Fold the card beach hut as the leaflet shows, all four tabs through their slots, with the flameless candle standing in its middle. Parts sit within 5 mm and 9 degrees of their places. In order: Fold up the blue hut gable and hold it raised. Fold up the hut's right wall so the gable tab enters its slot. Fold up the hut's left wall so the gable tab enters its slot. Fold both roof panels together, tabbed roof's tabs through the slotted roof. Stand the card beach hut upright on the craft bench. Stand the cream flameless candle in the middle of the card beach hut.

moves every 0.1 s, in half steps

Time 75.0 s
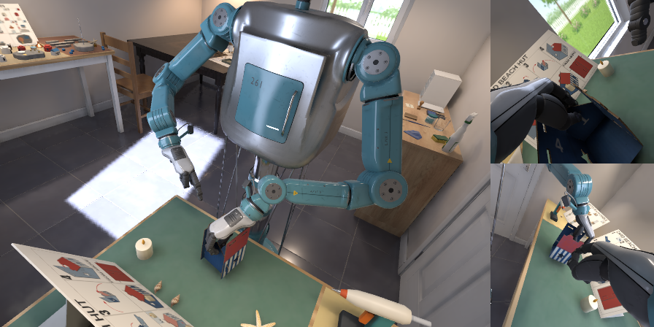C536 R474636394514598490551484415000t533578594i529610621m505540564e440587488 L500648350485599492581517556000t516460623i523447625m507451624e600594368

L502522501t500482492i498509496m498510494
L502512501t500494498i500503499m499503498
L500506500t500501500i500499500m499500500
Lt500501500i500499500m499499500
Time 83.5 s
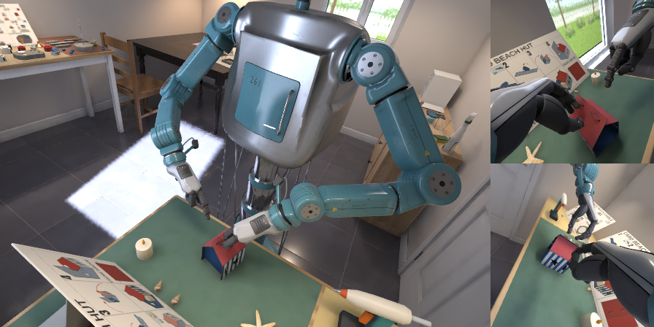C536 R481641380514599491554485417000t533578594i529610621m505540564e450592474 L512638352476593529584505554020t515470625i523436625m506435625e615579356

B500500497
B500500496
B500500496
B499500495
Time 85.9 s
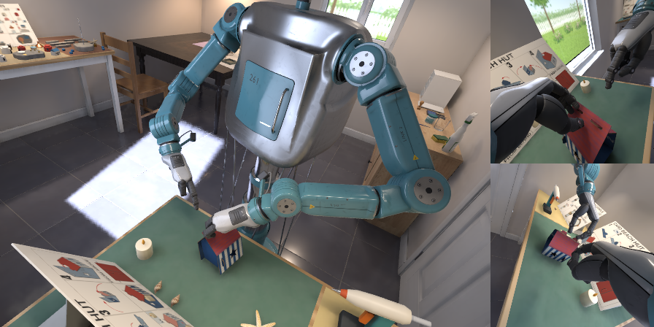C536 R473641390512599489543485411000t533578594i529610621m505540564e454592486 L501637358480593532590504543021t515470625i523436625m506434627e603579348

Lm500500499 B500500492
Lm500503498 B500500492
Lm500504498 B499500492
B499500493
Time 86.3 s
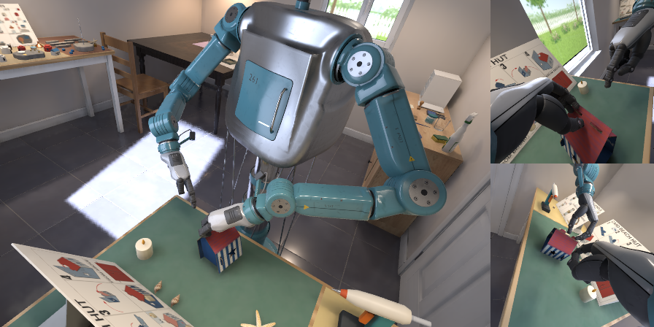C536 R472641392512599489541485410000t533578594i529610621m505540564e455592489 L498638359481593533591504541021t515470625i523436625m506434626e600579346

Lm500501500 B500500494
B500500494
B500500494
B500500494
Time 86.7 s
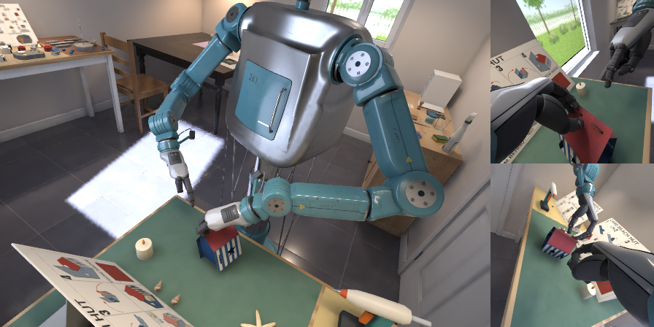C536 R470641393512599488539485409000t533578594i529610621m505540564e456592491 L496638360482593533592504539020t515470625i523436625m506435625e598579345

B500500495
B499500496
B499500496
B500500496
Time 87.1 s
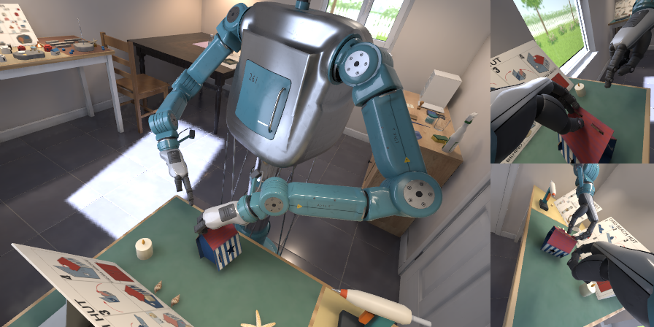C536 R470641394512599488538485409000t533578594i529610621m505540564e457592492 L495638361482593533593504538020t515470625i523436625m506435625e597579345

B500500497
B500500498
hold
B500500499
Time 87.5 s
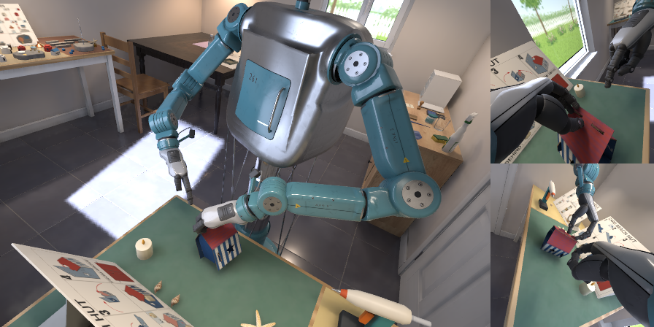C536 R469641395512599488537485408000t533578594i529610621m505540564e457592493 L495638362482593534593504537020t515470625i523436625m506436625e596579344

hold
B500500499
B500499497
B500499494
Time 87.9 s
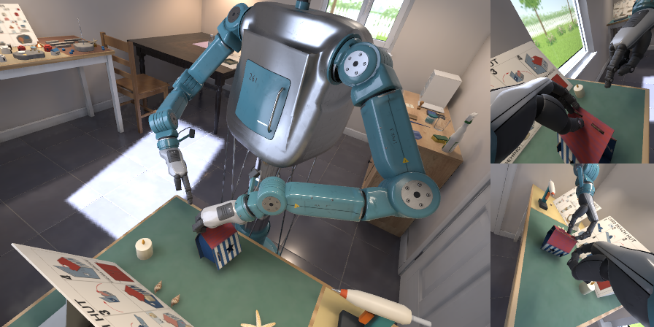C536 R469641396511599488536485408000t533578594i529610621m505540564e457592493 L494638362483593534593504536020t515470625i523436625m506436625e596579344

L500500500 B500500492
B499501491
B499500489
B499500487
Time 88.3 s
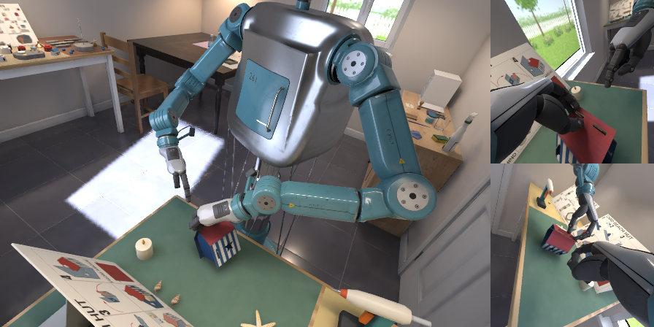C536 R467641398511599488533485407000t533578594i529610621m505540564e458592496 L492638364484593534594504533020t515470625i523436625m506436625e593579343

B500500485
B500500484
B499500484
B499500483
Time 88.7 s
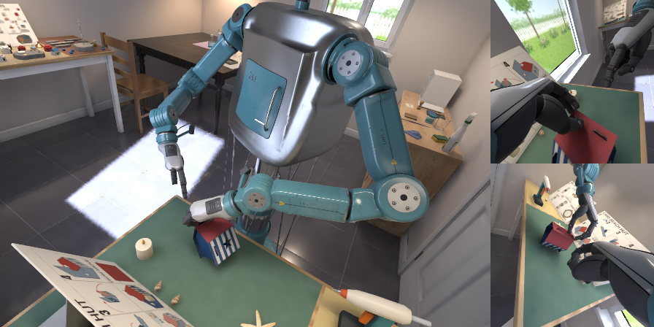C536 R465641402511599487529485405000t533578594i529610621m505540564e461592500 L487638366486593535596504529020t515470625i523436625m506436625e588579341

B499500483
B499500484
B499500485
B500500486
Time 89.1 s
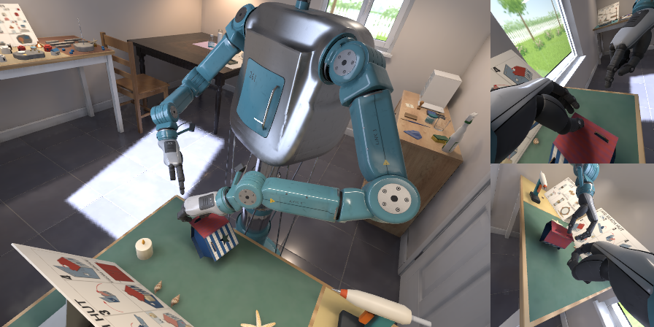C536 R463641406510599487524485404000t533578594i529610621m505540564e464592504 L484638370487593536597504524020t515470625i523436625m506436625e583579339

B500500487
B500500489
B499500491
B499500493
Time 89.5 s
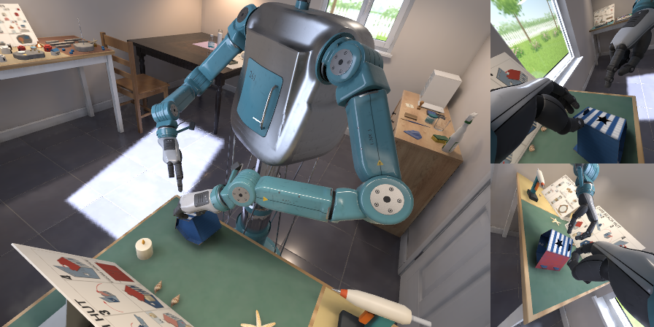C536 R462641409509599486521485403000t533578594i529610621m505540564e466592507 L481638372488593536598504521020t515470625i523436625m506436625e579579338

B500500495
hold
B500500494
B499500479
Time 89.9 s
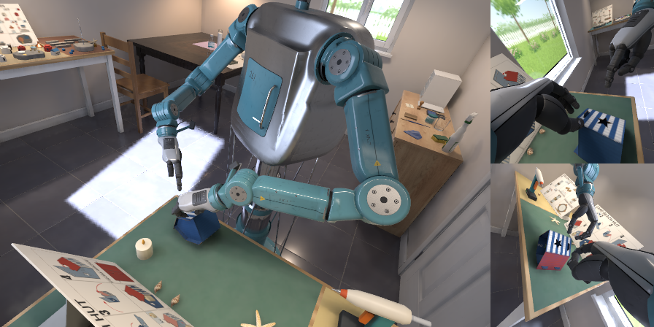C536 R461641411509599486519485403000t533578594i529610621m505540564e466592508 L479638373489593536598504519020t515470625i523436625m506436625e577579337

B498500461
B497500448
B497500443
B498500446
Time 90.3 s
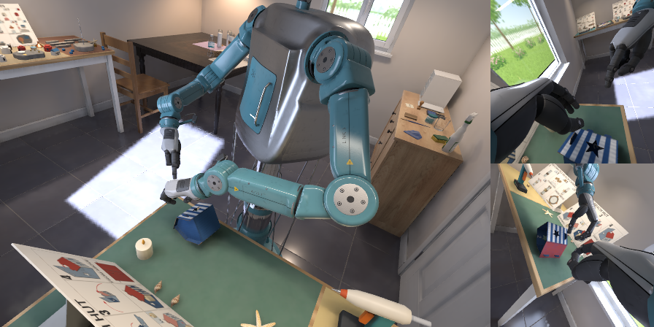C536 R456641425507599485504485401000t533578594i529610621m505540564e476592520 L469638385495593538600504503020t515470625i523436625m506436625e561579334

B498500456
B499500473
hold
hold
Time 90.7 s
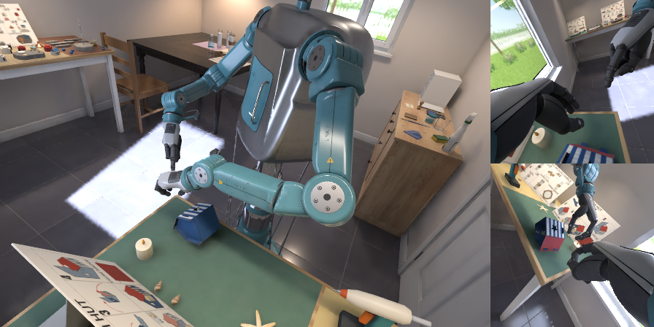C536 R455641432506599484497485401000t533578594i529610621m505540564e483592526 L465638391498593538600504496020t515470625i523436625m506436625e551579334

hold
hold
hold
L497508498490502501500t500504499i500496500m500496500
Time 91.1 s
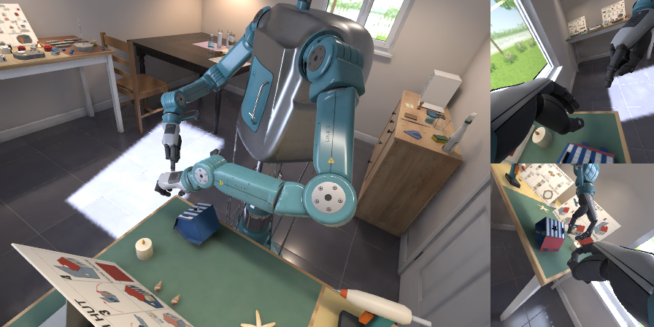C536 R455641431506599485497485401000t533578594i529610621m505540564e483592526 L465638390497593537600504496020t515471625i523436625m506435625e551579334

L493518496481504500500t500510499i500490500m500490500
L490526494473508502500t500515500i500485500m500486500
L487532490467510504500t500518500i500483500m500483500
L484530481466510503500
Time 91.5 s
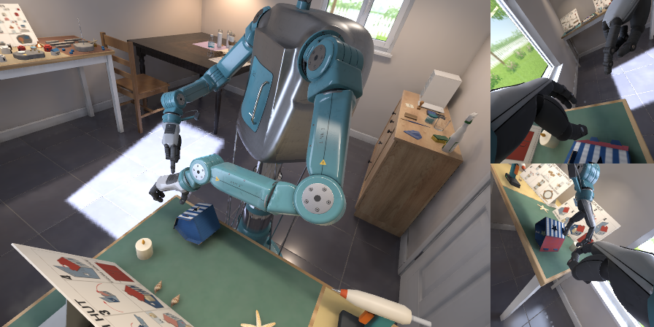C536 R455641431506599485497485401000t533578594i529610621m505540564e483592526 L462644388497598517599504490053t515487624i523419625m506419625e548582337

L478526466464508502500
L473520449461508502500
L466514433463510503500
L462508419463510503500
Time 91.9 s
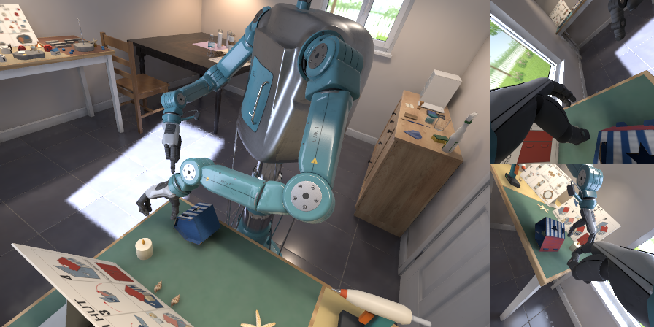C536 R455641431506599485497485401000t533578594i529610621m505540564e483592526 L456648375496599490598503482062t515492624i523415625m506415625e543583338

L463504415466508503500
L470502426473506502500
L477500444480506502500
L487500471488504500500
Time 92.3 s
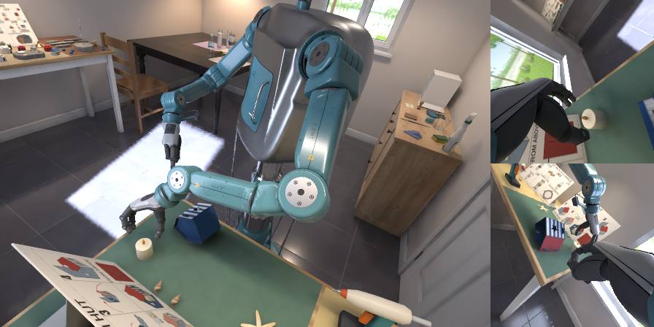C536 R455641431506599485497485401000t533578594i529610621m505540564e483592526 L450648360493596472597500477062t515492624i523415625m506415625e539580337

L495500490
hold
hold
L500480500t500496500i500503500m500503500
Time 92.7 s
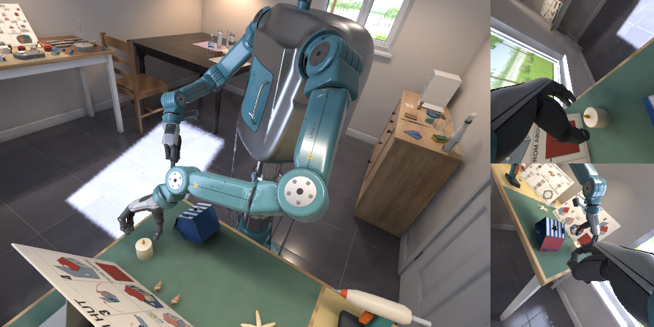C536 R455641431506599485497485401000t533578594i529610621m505540564e483592526 L450648359494596472597499477062t515492624i523415625m506415625e539580337

L499460502t500490500i500509500m500508500
L499438502t500487500i500512500m500512500
L502426501t500499500i500501500m500501500
L502422501500500500500t501493499i500503500m500503499
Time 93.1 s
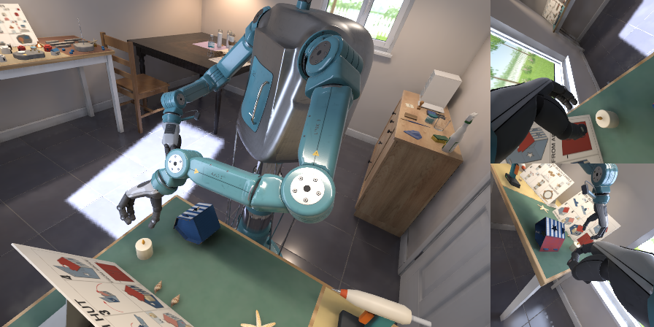C536 R455641431506599485497485401000t533578594i529610621m505540564e483592526 L450634359493596472597500477045t515483624i523423625m506422625e539576333

L500426500t501500500m500503500e495466478
L500438500t500497500i500504500
L500454500t500497500i500504500m500504500
L500476500t500492499m500503499
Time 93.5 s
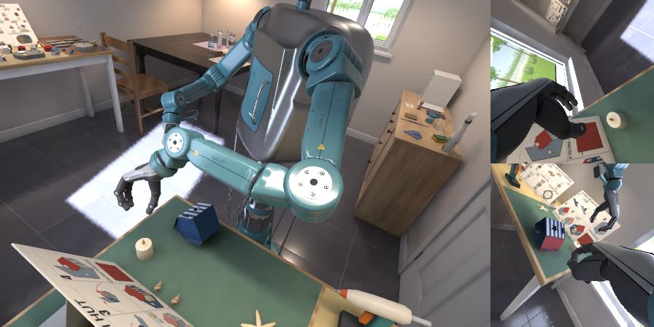C536 R455641431506599485497485401000t533578594i529610621m505540564e483592526 L450622360493596472597500477037t515479624i523427625m506427625e538570329

L500492500t501482496i499508498m500508497
Lt500502500i501500500m500500501
Lt500496500i500504500m500504500
Lt499508502i501497501m500497501
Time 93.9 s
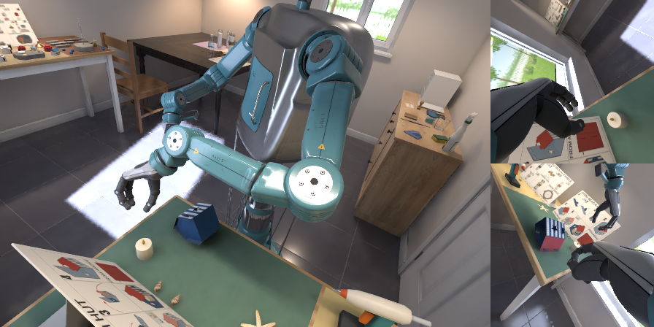C536 R455641431506599485497485401000t533578594i529610621m505540564e483592526 L450622359493596472597500477028t515473623i524430625m506430625e538569329

Lm500498500
Lt500505501m500497501 B499497500
B496488500
B492475499
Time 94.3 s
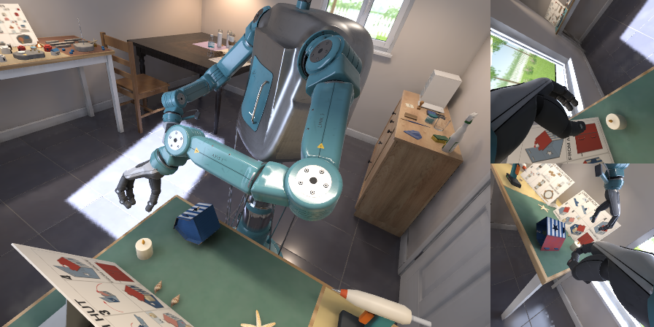C536 R455641433506599485497485401000t533578594i529610621m505540564e483592528 L450622361493596472597500477033t515477624i524429625m506428625e539570331

B489462498
B486452498
B484446498
L500500500 B483443498
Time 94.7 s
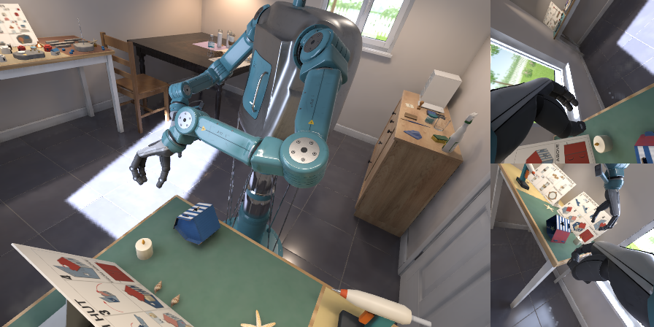C536 R456641458506599485496485401000t533578594i529610621m505540564e485592549 L451622386493596472597500476034t515477624i524429625m506428625e539570352

B483443498
B483446498
B485453498
B489463498
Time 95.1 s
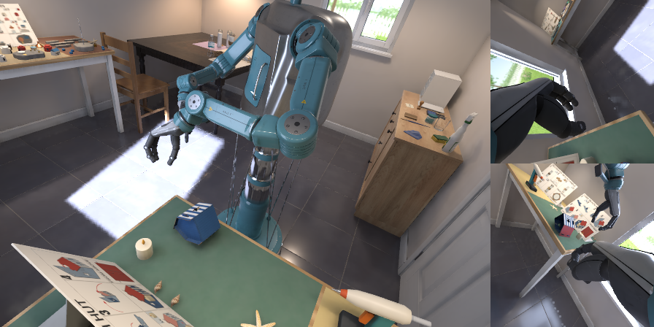C536 R458641483506599484496484401000t533578594i529610621m505540564e487592574 L452622411493596471597500475034t515477624i524429625m506428625e540570377

B493474499
B496487499
hold
hold
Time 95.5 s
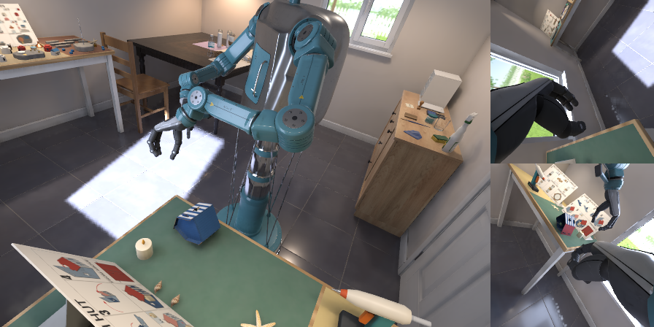C536 R459641488506599484495485401000t533578594i529610621m505540564e488592582 L452622416493596472597500475034t515477624i524429625m506428625e540570385

hold
hold
hold
hold
